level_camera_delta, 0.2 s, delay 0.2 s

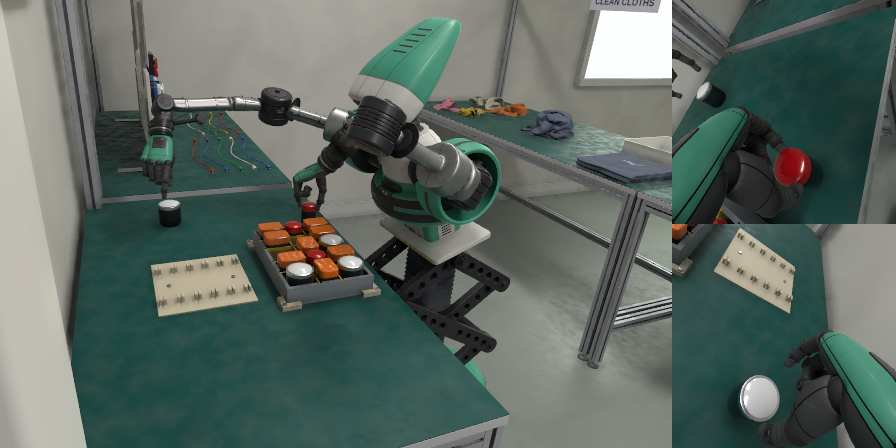R -429 483 1290, -1 100 0, 13 0 -99, 48, tips 15 4 125, 15 90 125, 7 44 74, -10 40 66, -21 40 59. L -48 524 1326, 0 100 -1, 92 0 -39, 22, tips 15 -21 124, 15 -72 126, 6 -44 71, -10 -40 63, -21 -39 57. Camera 590, 2 40 92, 100 -5 0

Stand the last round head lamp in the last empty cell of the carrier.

R500500500500500500499t500500500i500500500m500500500r500500500l499500500 L478423479500500500485t501488498i501513498m500500496r500500496l500500497
